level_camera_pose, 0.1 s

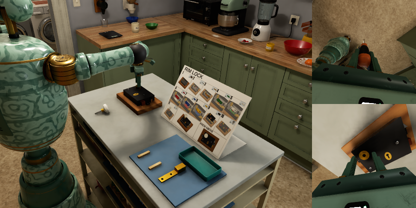R -103 698 1396, -2 100 1, 22 1 -98, 46. L -895 523 1583, 0 100 0, 34 0 94, 28. Base. Camera 797, 0 52 86, 100 0 0
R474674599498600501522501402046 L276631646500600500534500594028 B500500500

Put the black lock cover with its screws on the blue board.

R474677599 L276631646500600500534500594000
